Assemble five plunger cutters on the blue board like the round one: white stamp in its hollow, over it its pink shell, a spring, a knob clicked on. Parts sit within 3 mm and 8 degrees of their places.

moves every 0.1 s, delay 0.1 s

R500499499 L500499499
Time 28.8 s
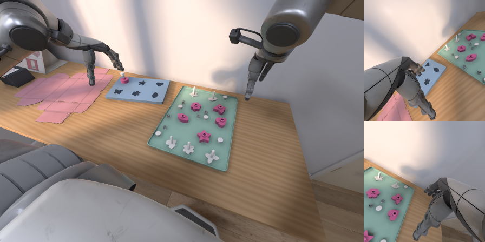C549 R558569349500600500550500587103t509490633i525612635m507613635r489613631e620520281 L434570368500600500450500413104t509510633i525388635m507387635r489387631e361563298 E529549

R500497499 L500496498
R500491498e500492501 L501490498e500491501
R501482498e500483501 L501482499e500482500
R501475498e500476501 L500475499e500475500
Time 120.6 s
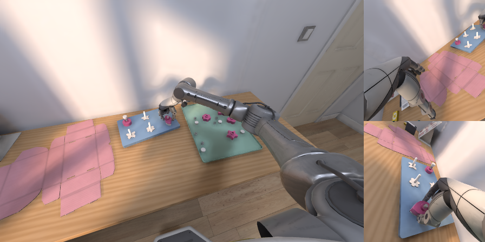C544 R482640398501600498401501511022t514523634i517574635m507548568r489546560e575592344 L360571282500600500525500403104t509510633i525388635m507387635r489387631e357564180 E485544

R501507500t500512498
R501504499t500512498
R501502499t500512498
Rt500512498
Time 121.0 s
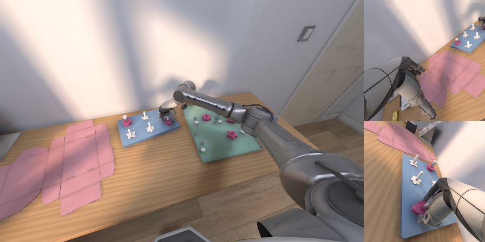C544 R482643398501600498401501511022t514523634i517574635m507548568r489546560e575593344 L360571282500600500525500403104t509510633i525388635m507387635r489387631e357564180 E485544

Rt500512498
Rt500512498
Rt500512498
Rt500512498
Rt500506499i500494499
R501500499t500501500i500499500
Rt500499500i500501500
hold
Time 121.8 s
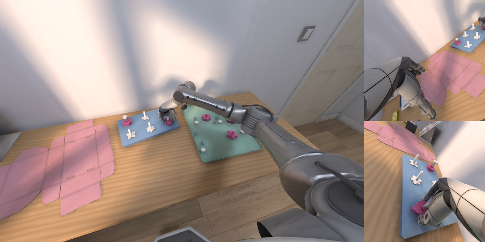C544 R482643398501600498401501511024t514521634i516575635m507548568r489546560e575593344 L360571282500600500525500403104t509510633i525388635m507387635r489387631e357564181 E485544

R501499500t500499500i500501500
R501498500t500499500i500501500
R501497499t499495500i500505500m500500501r500500501
R501495499t499493500i500510500m500499506r500498505
R501489499t499491500i500512500m500498508r500497507
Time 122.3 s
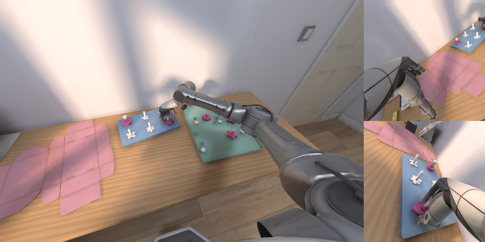C544 R482643398501600498401501511029t513518634i516579635m507548568r489546561e575593344 L360571282500600500525500403104t509510633i525388635m507387635r489387631e357564180 E485544

R501479499t499492500i500511500m500498508r500498507
R505468500500499500500t499496500m500500506r500499506
R511460502500498500500m500501504r500500504
R524462505500496500500
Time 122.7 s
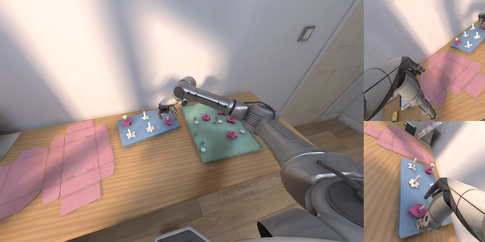C544 R484631398501600499401501510043t512510634i516591635m507547579r489543570e578587346 L360571282500600500525500403104t509510633i525388635m507387635r489387631e357564180 E485544

R540475508500495500500
R551487511500494501500m500500501
R555495512500493501500
R556499512500493500500e525490494
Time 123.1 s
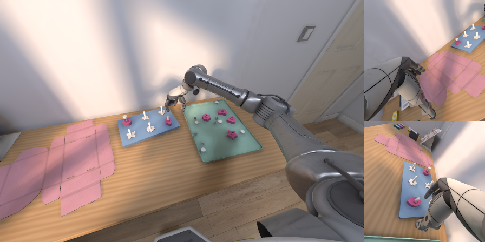C544 R502624402500600500400500501043t512510634i516591635m507547580r489543571e589582344 L360571282500600500525500403104t509510633i525388635m507387635r489387631e357564180 E485544

R556500511500493500500
R556499511500493500500
R556500512500493500500
R552505511500493500500r500500501
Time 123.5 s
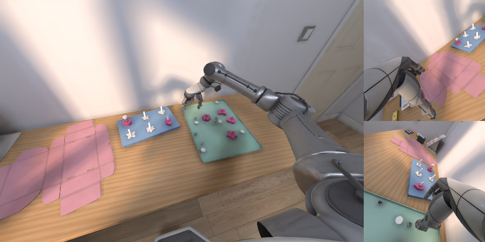C544 R522624407500600500400500492043t512510634i516591635m507547580r489543571e598579341 L360571282500600500525500403104t509510633i525388635m507387635r489387631e357564180 E485544

R547514510500493500500
R536523507500494499500
R522528504500495499500
R510526501
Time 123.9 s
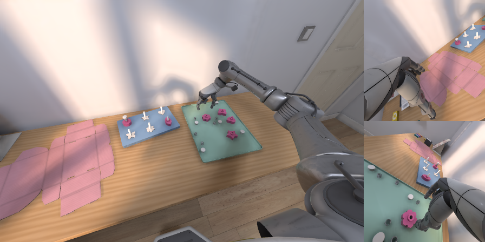C544 R539631411499600500401499483043t512510634i516591635m507547580r489543572e599581339 L360571282500600500525500403104t509510633i525388635m507387635r489387631e357564180 E485544

R503519500
R501511499
hold
R501500499500499500500
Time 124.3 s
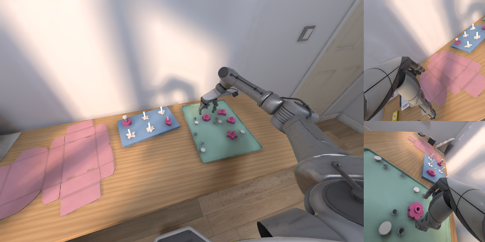C544 R541639411500600500402500482043t512510634i516591635m507547580r489543572e598584339 L360571282500600500525500403104t509510633i525388635m507387635r489387631e357564180 E485544

R500499499
R500499499500500500500
hold
hold
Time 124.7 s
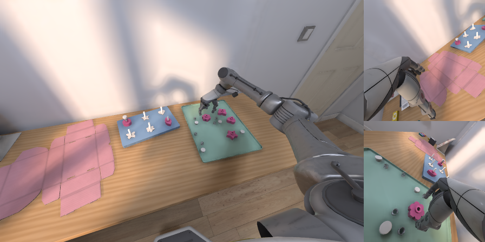C544 R541639411500600500402500481043t512510634i516591635m507547580r489543572e598584339 L360571282500600500525500403104t509510633i525388635m507387635r489387631e357564180 E485544

R501507499t500501500i500496500
R501515499t501502500i500495500
R500518499i500495500
R500515500i500495500
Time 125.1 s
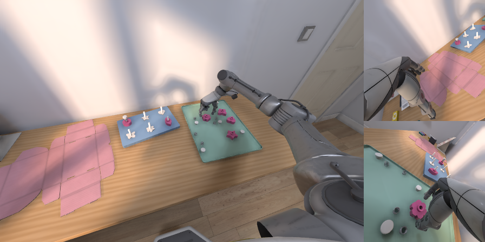C544 R541644411500600500402500481039t512511634i516587635m507547580r489543572e597586339 L360571282500600500525500403104t509510633i525388635m507387635r489387631e357564180 E485544

R500510499t501502500i500495500
R501505499i500495500e498500501
R501502499t501502500i500495500e499498501
Rt501503500i500495500
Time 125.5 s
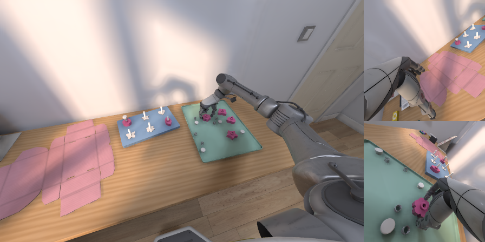C544 R541647411500600500402500481034t512513634i517581635m507547580r489543572e596587339 L360571282500600500525500403104t509510633i525388635m507387635r489387631e357564180 E485544

Ri500495500
Rt501503500i500495500
Rt500501500i500499500
Rt500505500i500495499m500500499r500500499
Rt501509499i501491498m500500496r500500497
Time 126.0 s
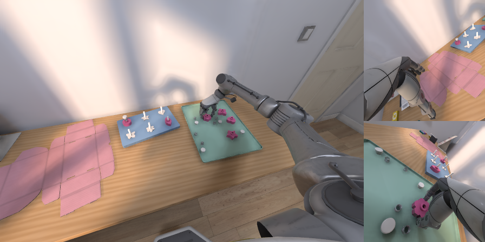C544 R541647411500600500402500481031t513515634i517578636m507547580r489543572e596586339 L360571282500600500525500403104t509510633i525388635m507387635r489387631e357564180 E485544

Rt501512499i501489498
R500497499t500511499i501490498m500500497r500500497
R499487499t501513498i501488497m500500497r500500497
R497475498500499500500t501513498m500500497r500500497
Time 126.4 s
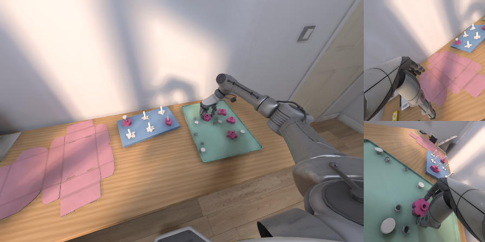C544 R541646411500600500402500481029t513516634i517576635m507547576r489544568e597586339 L360571282500600500525500403104t509510633i525388635m507387635r489387631e357564180 E485544

R491465496500497500500t500512499m500500497r500500497
R481460493500496500500t500512499m500500497r500501497
R467461489500495500500t500512499m500500497r500501497
R454466485500495500500t500513498m500500497r500501497
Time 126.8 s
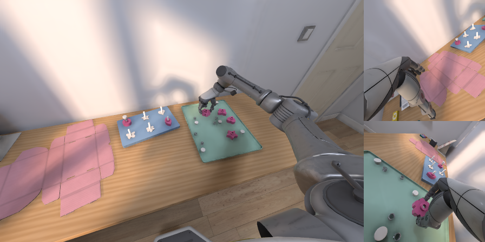C544 R535632409500600500403500477029t513516634i516575635m507547572r489544564e596580341 L360571282500600500525500403104t509510633i525388635m507387635r489387631e357564180 E485544

R446475482500494500500t500513498m500500497e478492512
R441482481500494500500t500513498m500501498r500501498
R440489481500494500500t500512498m500501498
R439494480499494500500t500512499r500502499
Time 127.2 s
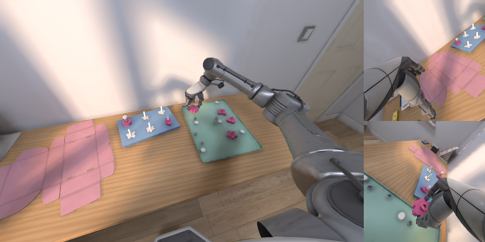C544 R509622401501600501405501468029t513516634i516575635m507548568r489545561e586579346 L360571282500600500525500403104t509510633i525388635m507387635r489387631e357564180 E485544

R438497480499495501500t500513499
R439499480500495501500t500513499
R439501479500494500500t500513498e456500507
R440502480501494500500t500513498
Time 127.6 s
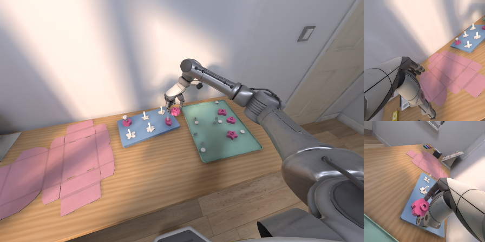C544 R486622394501600500408501461029t513516634i516575635m507548567r489547560e569580350 L360571282500600500525500403104t509510633i525388635m507387635r489387631e357564180 E485544

R445504482501495501500t500513498
R452506484500496501500t500512498
R462507487500496501500t500512498
R471509490500497500500t500513498
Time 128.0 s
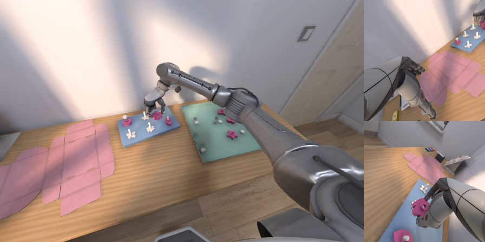C544 R462624387501600500411501454029t513516634i516575635m507548567r489547560e552580350 L361571282500600500525500403104t509510633i525388635m507387635r489387631e358564180 E485544

R483510494t500513499
R493510496t500513499
R499506498501500501500t500513499
Rt500513498
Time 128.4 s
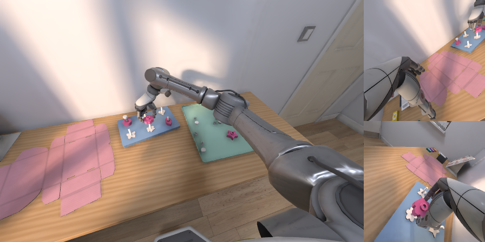C544 R457629385501600500412501453029t513516634i516575635m507548567r489547560e547582349 L361571282500600500525500403104t509510633i525388635m507387635r489387631e358564180 E485544

Rt500513498
Rt499513498
Rt499512498
Rt499512498
Rt499513498
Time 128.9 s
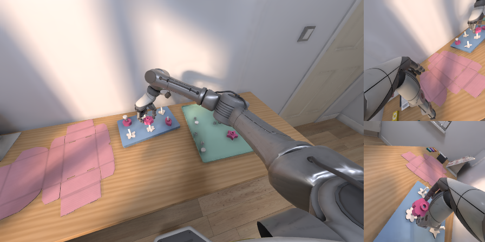C544 R457628385501600500412501453029t513516634i516575635m507548567r489547560e547582349 L361571282500600500525500403104t509510633i525388635m507387635r489387631e357564180 E485544

Rt499513498
R502499499t499513499
Rt499513499i502488498
Rt499513498
Rt499513498
Rt499512498
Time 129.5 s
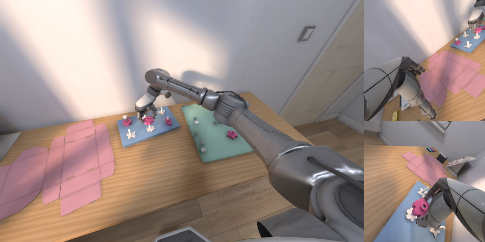C544 R457629385501600500412501453029t513517634i517576635m507548567r489547560e548582349 L361571282500600500525500403104t509510633i525388635m507387635r489387631e357564180 E485544

Rt499512498
R501500499500499499500t499512498
R502504499500497498500t499512498
R502508499t499512499
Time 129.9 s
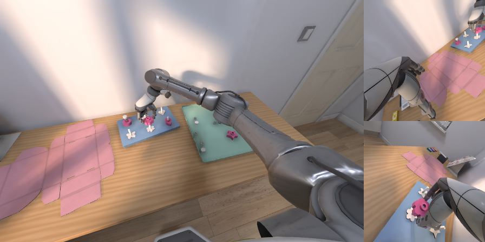C544 R457629385502600500413502451029t513516634i517576635m507548567r489547560e546582349 L361571282500600500525500403104t509510633i525388635m507387635r489387631e357564180 E485544

R501512499t499512499
R501513499t499513499
R502513499t499513498
R502513499500500500500t499513498
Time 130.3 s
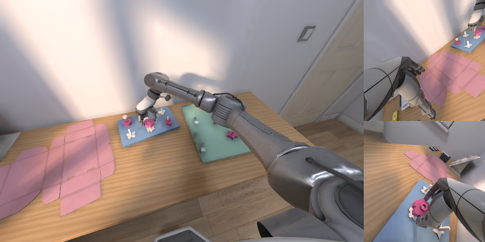C544 R457635385503600500413503450029t513516634i517575635m507548567r489547560e545584348 L361571282500600500525500403104t509510633i525388635m507387635r489387631e357564180 E485544

R501514499t499513498
R501514499t499512498
R501513500t499512498
R501509500t499513498
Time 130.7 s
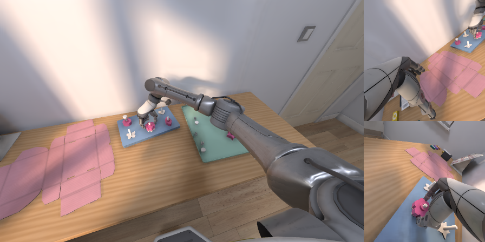C544 R457641385503600500413503450029t513516634i517575635m507548567r489547560e544587347 L361571282500600500525500403104t509510633i525388635m507387635r489387631e357564180 E485544

R501505499t499513499
R501503499t499513499
R501502499t499513498
Rt499513498
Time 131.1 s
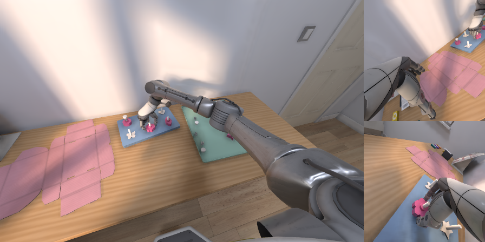C544 R457643385503600500413503450029t513516634i517575635m507548567r489547560e544588347 L361571282500600500525500403104t509510633i525388635m507387635r489387631e357564180 E485544

Rt499513498
Rt499512498
Rt499512498
Rt500513498
Rt499506500i500494499
R502500499t500500501i500499500
Rt500499500i500501500e498496502
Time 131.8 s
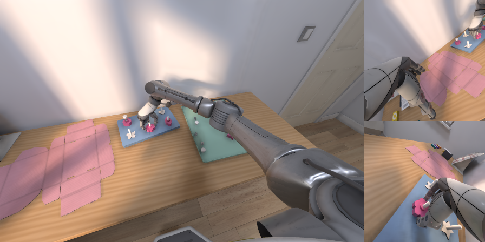C544 R457643385503600500413503450030t513516634i517576636m507548567r489547560e544588347 L361571282500600500525500403104t509510633i525388635m507387635r489387631e357564181 E485544

R501499499
R501498500t500500499i500501500
Rt500499500i500501500
R501497499t499496500i500505500m500500501
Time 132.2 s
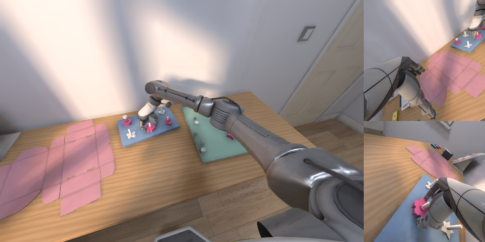C544 R457643385503600500413503450033t513514634i517578636m507548567r489547560e544587347 L361571282500600500525500403104t509510633i525388635m507387635r489387631e357564180 E485544

R501495499t499494500i500514500m500499506r500498505
R501488499t500496500i500511500m500498508
R501478499t500499500m500498508r500499506
R506468499t500502500m500500506r500499506
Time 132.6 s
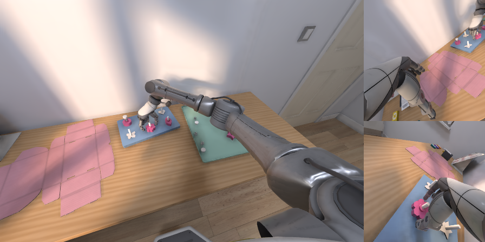C544 R457640385503600500413503451042t512509634i517589636m507547574r489545565e545585348 L361571282500600500525500403104t509510633i525388635m507387635r489387631e357564180 E485544

R516461498500502500500t500503500i499500500m500501504
R533463498500505500500r500499503
R550471497500507500500r500499502
R562482496499509501500t500501500m500500501
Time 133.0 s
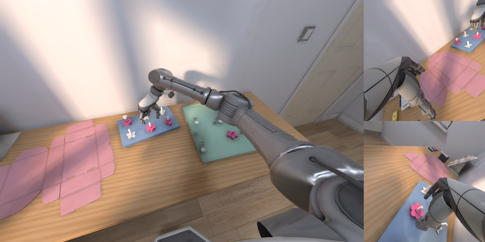C544 R466625385503600501411503455040t512512634i516590636m507547579r489544570e561581350 L361571282500600500525500403104t509510633i525388635m507387635r489387631e358564181 E485544

R567489495499510501500e568501491
R569495495499510500500e567500486
R569498495499510500500e565499481
R569500495499510500500
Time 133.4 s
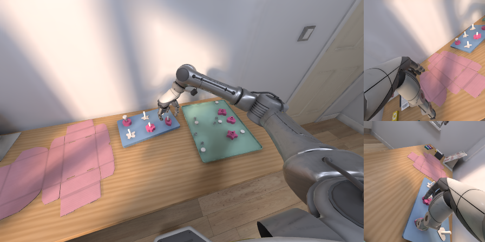C544 R493621383502600501405502468040t512512634i516590636m507547580r489543571e589582344 L360571282500600500525500403104t509510633i525388635m507387635r489387631e357564180 E485544

R569500496499510500500
R569500496500510500500
R569500496500510501500
R569501495499509501500
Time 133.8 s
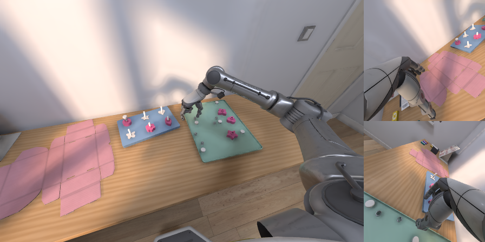C544 R521621381501600501402501482040t512512634i516590636m507547580r489543571e614579331 L360571282500600500525500403104t509510633i525388635m507387635r489387631e357564180 E485544

R569501495499509500500
R568503496500510500500
R567506496500510500500e538479463
R563512495499509500500
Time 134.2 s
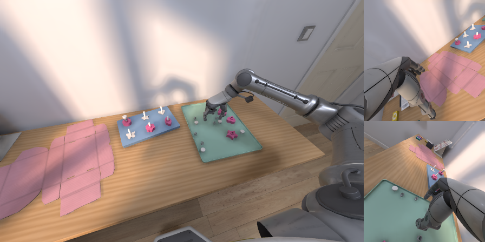C544 R549622379500600501400500496040t512512634i516590636m507547580r489543571e632572315 L360571282500600500525500403104t509510633i525388635m507387635r489387631e357564181 E485544

R555519496499509500500
R542525497500508500500
R528528498500506499500
R515526498500504499500
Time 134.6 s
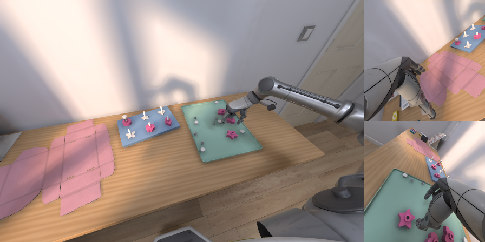C544 R571632378500600500400500509040t512512634i516590636m507547580r489543571e639570305 L360571282500600500525500403104t509510633i525388635m507387635r489387631e357564181 E485544

R506520499
R501512499
R500505499
hold
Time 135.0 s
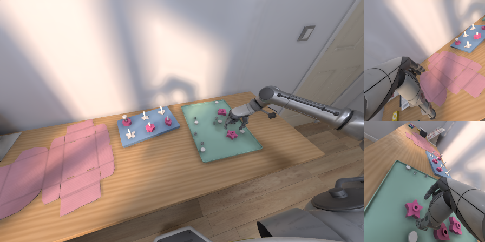C544 R572638378500600500401500510040t512512634i516590636m507547580r489543571e639573304 L360571282500600500525500403104t509510633i525388635m507387635r489387631e357564181 E485544

hold
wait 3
R499499499
hold
hold
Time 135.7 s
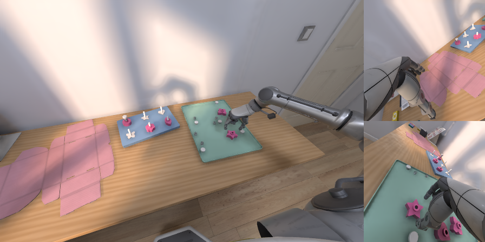C544 R572638378500600500401500510040t512512634i516590636m507547580r489543571e639573304 L360571282500600500525500403104t509510633i525388635m507387635r489387631e357564181 E485544

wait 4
R500507499t500502500i500497500
R500515499t500503500i500495500
R501518499
R501515500t500502500i500495500
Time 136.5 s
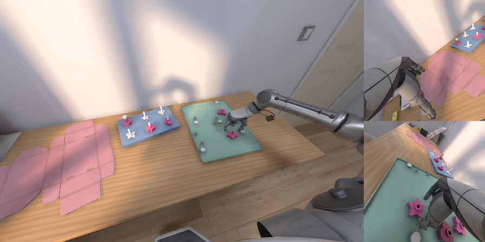C544 R572643378500600500401500510035t513515634i516585636m507547580r489543571e639576304 L360571282500600500525500403104t509510633i525388635m507387635r489387631e357564181 E485544

R500510499t500502500i500495500
R500506499i500494500
Rt500502500i500494500
Rt500503500i500494500
